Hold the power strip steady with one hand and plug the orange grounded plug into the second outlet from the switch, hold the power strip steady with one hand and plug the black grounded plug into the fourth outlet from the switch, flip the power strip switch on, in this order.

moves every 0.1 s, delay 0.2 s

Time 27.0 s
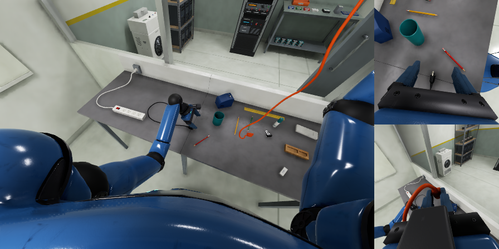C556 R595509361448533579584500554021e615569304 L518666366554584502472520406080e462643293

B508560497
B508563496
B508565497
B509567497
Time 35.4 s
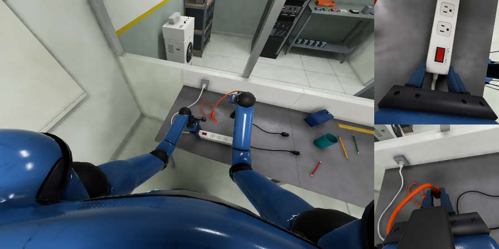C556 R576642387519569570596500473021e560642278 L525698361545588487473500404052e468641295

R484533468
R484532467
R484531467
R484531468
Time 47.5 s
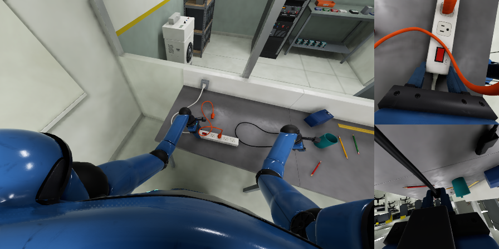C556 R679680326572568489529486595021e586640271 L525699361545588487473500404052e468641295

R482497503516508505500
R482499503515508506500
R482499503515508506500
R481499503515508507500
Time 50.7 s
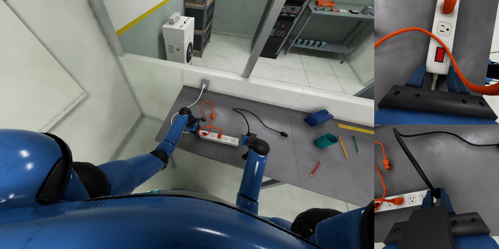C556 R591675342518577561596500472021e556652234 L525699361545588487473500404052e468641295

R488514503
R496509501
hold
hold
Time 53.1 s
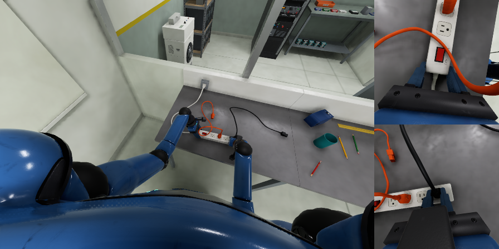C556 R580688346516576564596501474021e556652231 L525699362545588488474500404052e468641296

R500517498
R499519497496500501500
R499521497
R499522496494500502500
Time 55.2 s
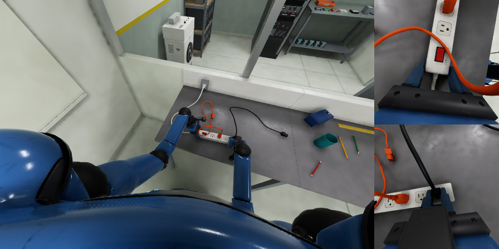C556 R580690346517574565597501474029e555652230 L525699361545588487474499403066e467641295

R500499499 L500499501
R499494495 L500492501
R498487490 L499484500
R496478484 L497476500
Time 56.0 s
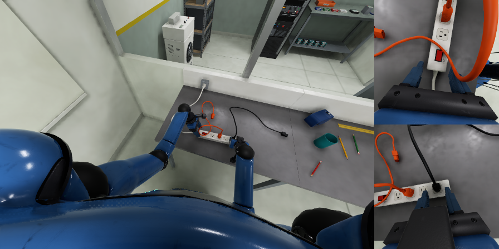C556 R579680340517575564597501474042e554651225 L524689362545588488474500403064e467641295

R499459494490500503500 L507493507499504499500
R500468498491500503500 L508496503499505499460
R500479499493500502500 L507497499499506499462
R500489499 L506498496499506499500
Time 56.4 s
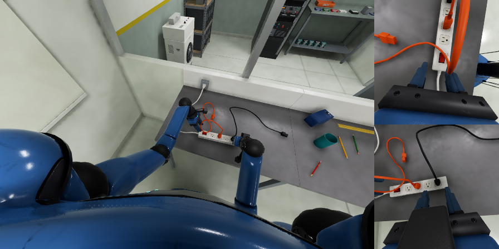C556 R577662334514581556596502474042e556652231 L526683366545588486471499404038e469638301

L506498496499506498500
L506498496499506498500
L505498496500505498500
L506499497500505498500
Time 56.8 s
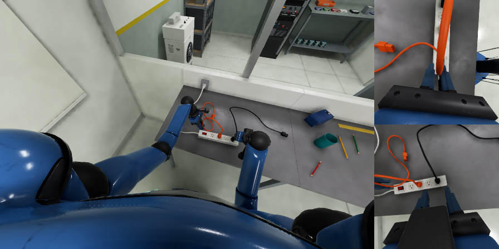C556 R577656333513585551596502474042e557652238 L529683365545587480462498408008e471635303

L506499497499506499500
L506498497499506499500
R500500500 L506498496499505498500
L506498496499505498500
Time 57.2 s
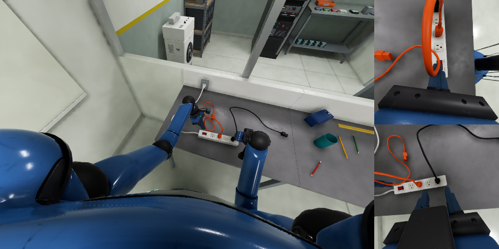C556 R577656333513585551596502474042e557652238 L532682363545586475454499411000e473634305

L505498496499506498500
L505498496499505498500
L505499497500504498500
L503499499500503499500
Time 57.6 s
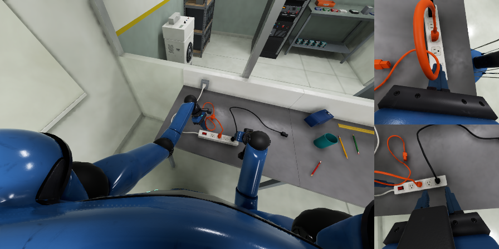C556 R577656333513585551596502474042e557652238 L534681362545584470446499416000e474632307

hold
hold
hold
hold
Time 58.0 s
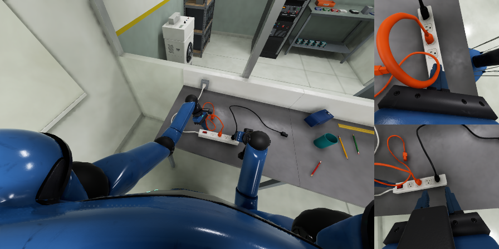C556 R577656333513585551596502474042e557652238 L535681361545583468443499418000e475631307

hold
L500501500
hold
hold
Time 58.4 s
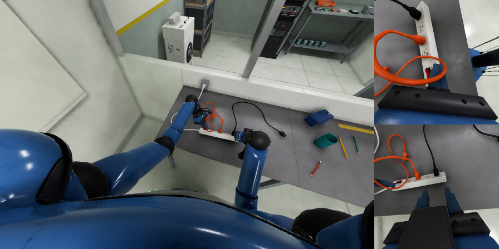C556 R577656333513585551596502474042e557652238 L535681361545583468443499418000e475631307

hold
L502502506
L504505513
L505507516
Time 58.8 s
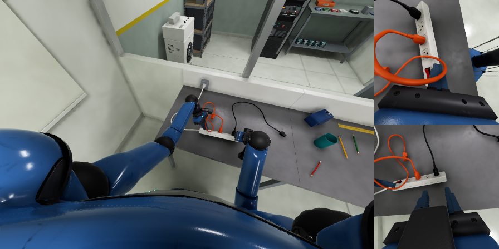C556 R577656333513585551596502474042e557652238 L535681361545583468443499418000e475631307

L505508516
L503510509
L501511500
L499508494
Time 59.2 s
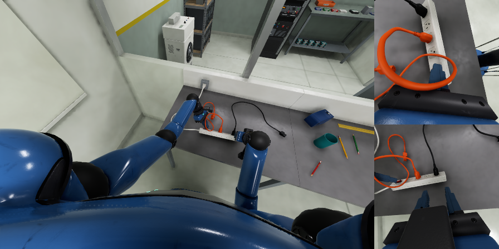C556 R577657333513585551596502474042e557652238 L537684367545583467443499418000e478624314

L498503492
L498501492
L498502492
L498502492
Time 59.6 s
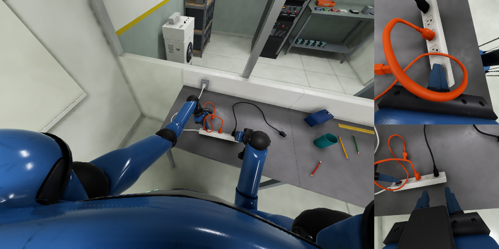C556 R577656333513585551596502474042e557652238 L537687366545583468443499418000e477625314

L498502492
L498503492
L498503492
L498502493
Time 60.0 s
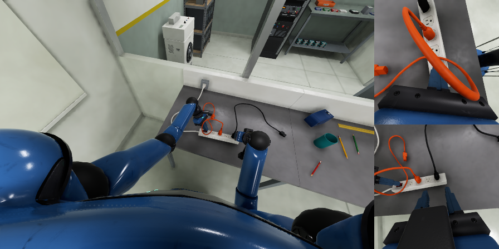C556 R577657333513585551596502474042e557652238 L536688363545583468443499418000e476629310

L498502494
L498502494
L499502494
hold
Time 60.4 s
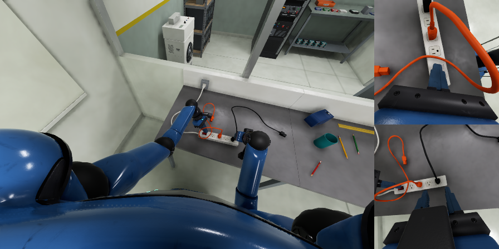C556 R577656333513585551596502474042e557652238 L535689360545583468443499418000e475632307

hold
hold
L503500498
L505500497
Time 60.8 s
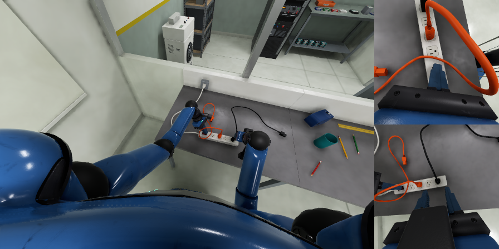C556 R577656333513585551596502474042e557652238 L535690358545583468443499418000e474633305

L506501497
L506503498
R500500500 L504505499
L501506499
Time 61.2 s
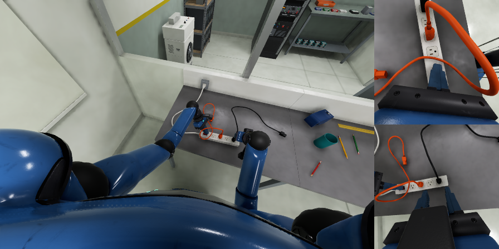C556 R577656333513585551596502474042e557652239 L537690358545583468443499418000e475633305

L501507499
L500506499
L499501500
L496494502
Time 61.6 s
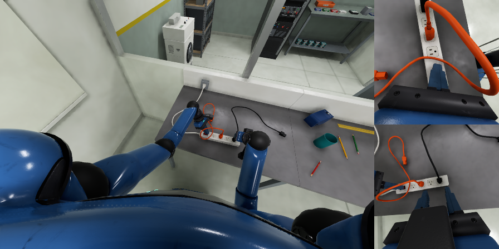C556 R577656333513585552596502474042e557652239 L538690358546583468443500418000e476632306

L491481505501498500500
L486470508502495499540
L479465510503491498540
L475464511504488497540
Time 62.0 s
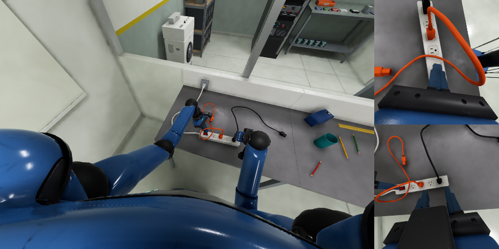C557 R577657333513585551596502474042e557652238 L534684359546583470445500417000e474633304

L476466511504488497540
L479470511503489497530
L485478508502492498500
L491486505501495498500
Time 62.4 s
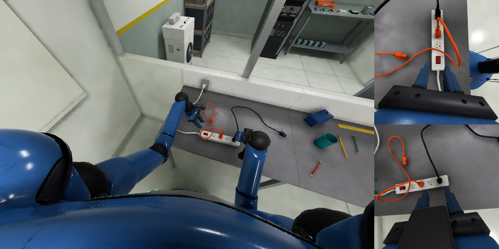C556 R577656333513585551596502474042e557652239 L525669364554583483460508409042e468638301

L496493502
hold
hold
L500500500
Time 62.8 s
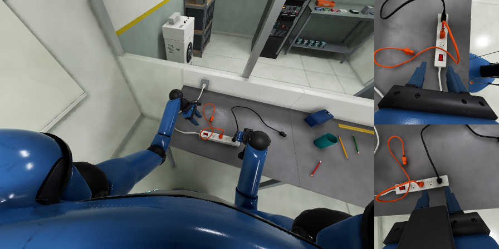C556 R577657333513585551596502474042e557652238 L521664366557582488466510406051e465639300

L500501500500500500460
L504504498500501501460
L509509496499503501460
L513513494498505501460
L515515493498507502469
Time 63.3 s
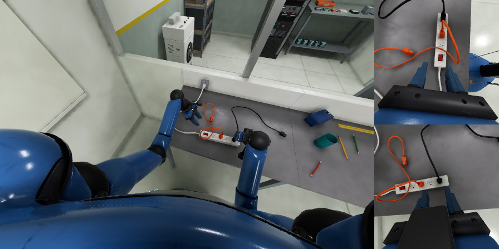C556 R577657333513585551596502474042e557652238 L522665365556582487465509407038e465639300

L516516493498507502500
L516516493498506502500
L516516492498506502500
L516516492499507501500
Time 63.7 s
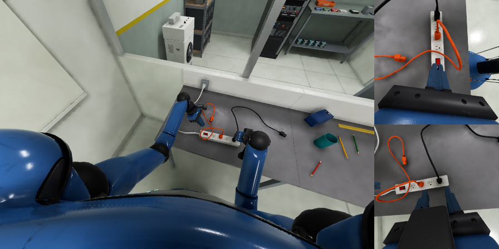C556 R577657333513585551596502473042e557652238 L529672362552583479456505410000e469637301

L516516492498507501500
L514516493498506501500
L512515494499505501500
L509516494499503501500
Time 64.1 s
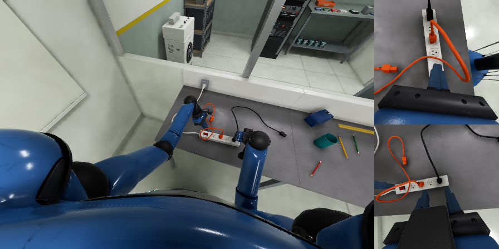C556 R577657333513585551596502474042e557652238 L536680359548583471447501415000e473635304

L506515496
L502514497500501500500
L501512498
L500509499
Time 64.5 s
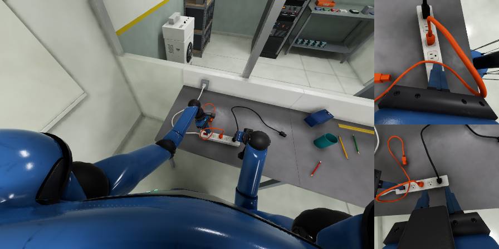C556 R577657333513585551596502474042e557652238 L539687357545583468443499418000e476633305

L500507500
L499507500
L499505500
L499504500
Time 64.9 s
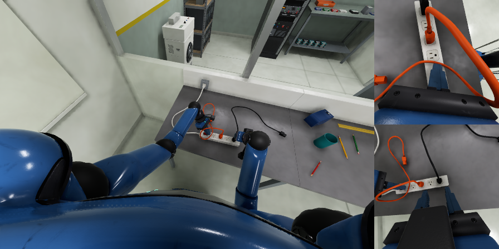C556 R577657333513585551596502474042e557652239 L540690357545583468443500418000e476632305

L499498500
L497490501
L492478504500497500500
L486469506501494500540
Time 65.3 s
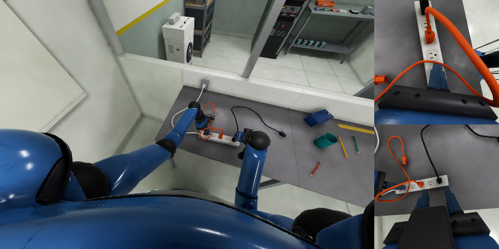C556 R577657333513585551596502474042e557652238 L539689357545583468443499418000e476632305

L478464509502491499540
L473465512502489498540
L472467513501488498540
L475471512501489499540
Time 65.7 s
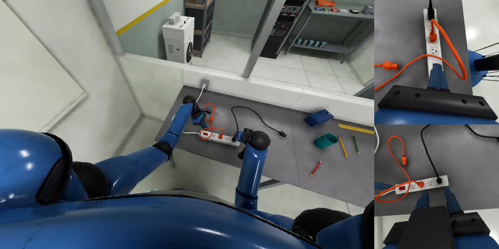C556 R577656333513585551596502474042e557652239 L532676360549583475452502412000e472635303

L482479510501492499540
L489487506500495499527
L495494502
hold
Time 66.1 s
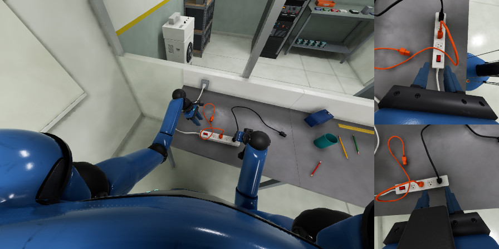C556 R577657333513585551596502474042e557652238 L522665365554583484466504406045e467638301

hold
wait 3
L500499500
hold
hold
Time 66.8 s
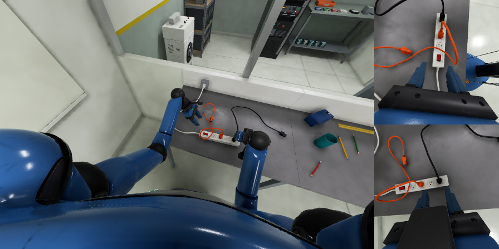C556 R577657333513585551596502474042e557652238 L522664365554582484466504406050e466638302

hold
hold
hold
hold
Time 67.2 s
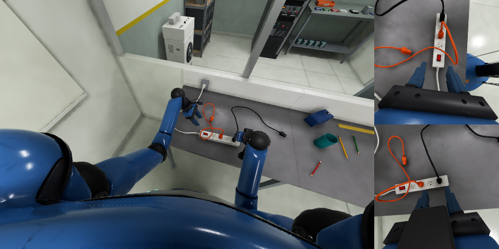C556 R577657333513585551596502474042e557652238 L522664365554582484466504406050e466638302

hold
hold
hold
hold
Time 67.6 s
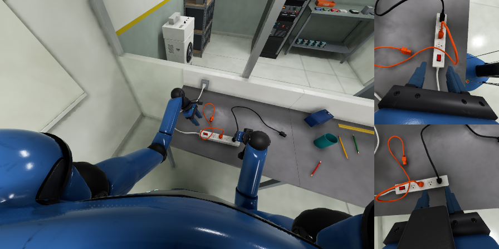C556 R577657333513585551596502474042e557652238 L522664365554582484466504406050e466638302

done
